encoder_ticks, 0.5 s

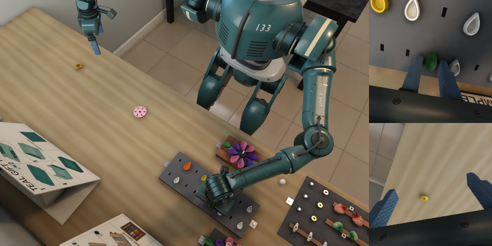R joints 121 89 -107 105 -86 103 -115, 360 -481 216, 1 0 -100, 76 65 1, 110. L joints 74 29 -81 63 77 -84 34, 581 212 31, 1 0 -100, -1 100 0, 26. Torso joints 369. Base. Camera 806 255 962, -40 -29 -87, -59 81 1
3425,3066,835,3238,1065,3223,741,110,2893,2379,1123,2770,2926,1088,2438,26,369,0,0,2048

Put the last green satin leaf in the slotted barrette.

3425,3066,835,3238,1065,3223,741,110,2891,2379,1123,2769,2925,1090,2438,13,369,0,0,2048
